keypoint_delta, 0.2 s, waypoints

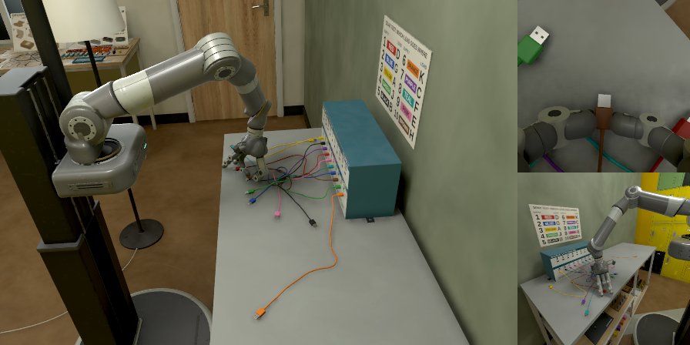R -80 885 1296, -16 98 -13, -69 -2 72, 11, tips 0 -18 157, 30 120 161, 0 16 159, -30 121 160. Base. Camera 893, -3 55 83, 100 5 0

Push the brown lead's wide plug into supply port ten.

R500500500492500508507500492t500505498i500492506m500492496r500492506
